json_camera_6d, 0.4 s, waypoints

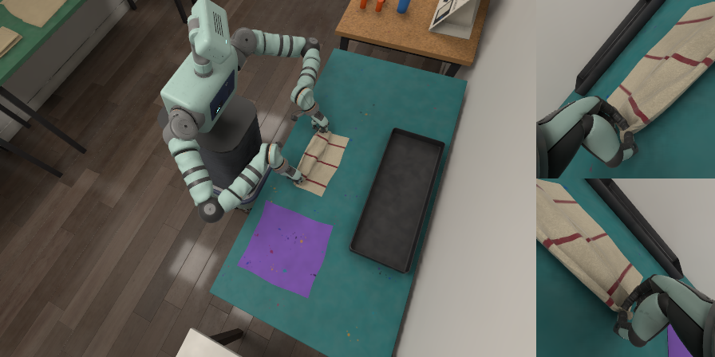R 108 8 1205, 7 40 92, 89 39 -24, 0, tips 14 30 91, 16 41 91, 6 37 55. L 228 -210 1291, 7 40 91, -89 -39 24, 0, tips 15 -31 91, 16 -43 91, 5 -37 55. Base. Camera 1117, -10 -41 -91
{"right": {"position": [0.108, 0.008, 1.205], "rotation": [0.456, -0.829, 0.324, 0.887, 0.394, -0.240], "gripper": 0.000, "thumb": [0.014, 0.030, 0.091], "index": [0.016, 0.041, 0.091], "middle": [0.006, 0.037, 0.055]}, "left": {"position": [0.228, -0.210, 1.291], "rotation": [-0.448, 0.832, -0.327, -0.891, -0.386, 0.240], "gripper": 0.000, "thumb": [0.015, -0.031, 0.091], "index": [0.016, -0.043, 0.091], "middle": [0.005, -0.037, 0.055]}, "base": [0.000, 0.000, 0.000]}

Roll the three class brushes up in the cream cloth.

{"right": {"position": [0.134, 0.008, 1.169], "rotation": [0.456, -0.829, 0.325, 0.888, 0.448, -0.104], "gripper": 0.000, "thumb": [0.016, 0.043, 0.084], "index": [0.018, 0.032, 0.084], "middle": [0.006, 0.037, 0.053]}, "left": {"position": [0.254, -0.210, 1.255], "rotation": [-0.448, 0.832, -0.326, -0.892, -0.440, 0.103], "gripper": 0.000, "thumb": [0.016, -0.043, 0.084], "index": [0.019, -0.031, 0.084], "middle": [0.005, -0.038, 0.052]}, "base": [0.000, 0.000, 0.000]}
